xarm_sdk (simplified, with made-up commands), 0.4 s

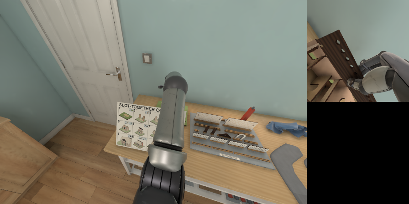R 92 -798 195, -27 -6 -96, -1 -100 6, 0, tips 13 33 104, 20 45 106, 6 45 105, -9 36 47. Base. Head -75 40. Camera 72 -86 677, 20 -74 -64, -96 -27 0
arm.set_servo_cartesian([91.7, -798.1, 195.3, 176.4, 15.4, -1.5])
arm.set_gripper_position(0)
arm.move_thumb(13.0, 33.4, 104.4)
arm.move_index(20.1, 45.2, 105.6)
arm.move_middle(6.3, 45.3, 105.2)
arm.move_ring(-8.5, 36.4, 46.7)
base.move(0.0, 0.0, 0.0)
head.move(-74.5, 40.0)

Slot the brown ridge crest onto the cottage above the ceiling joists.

arm.set_servo_cartesian([91.6, -796.2, 187.7, 172.2, 15.3, -2.6])
arm.move_thumb(14.7, 46.3, 99.4)
arm.move_index(18.5, 38.7, 102.3)
arm.move_middle(5.2, 38.7, 102.0)
arm.move_ring(-8.5, 36.5, 46.7)
head.move(-74.4, 40.0)
